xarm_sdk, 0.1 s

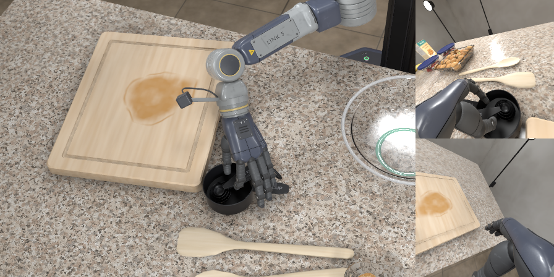R 592 2 256, 0 0 -100, 100 0 0, 96, tips 15 -12 123, 21 106 124, 4 106 125, -13 107 122, -28 104 102. L 684 536 58, 22 9 -97, 10 -99 -7, 65, tips 20 -24 124, 21 -69 126, 4 -139 114, -16 -134 108, -34 -118 92. Camera 905 1315 1264, -14 -59 -80, -93 36 -11
right.set_servo_cartesian([592.5, 1.8, 255.7, -179.8, 0.1, 90.0])
right.set_gripper_position(850)
right.move_thumb(14.9, -12.0, 123.1)
right.move_index(21.1, 105.6, 124.2)
right.move_middle(3.9, 106.3, 125.3)
right.move_ring(-12.6, 106.7, 121.6)
right.move_little(-28.2, 104.3, 102.2)
left.set_servo_cartesian([683.6, 536.3, 58.3, -175.9, -13.0, 4.6])
left.set_gripper_position(574)
left.move_thumb(20.4, -24.3, 124.4)
left.move_index(21.0, -68.9, 125.7)
left.move_middle(4.3, -139.4, 113.8)
left.move_ring(-15.8, -133.7, 108.0)
left.move_little(-34.5, -117.5, 92.1)

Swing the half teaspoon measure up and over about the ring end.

right.set_servo_cartesian([592.1, 2.0, 256.0, -179.9, 0.0, 90.0])
left.set_servo_cartesian([686.6, 536.7, 48.2, -177.1, -12.6, 4.6])
left.set_gripper_position(576)
left.move_thumb(20.4, -24.2, 124.4)
left.move_index(21.1, -68.9, 125.7)
left.move_middle(4.4, -138.8, 114.2)
left.move_ring(-15.5, -133.7, 108.5)
left.move_little(-34.7, -117.8, 91.7)
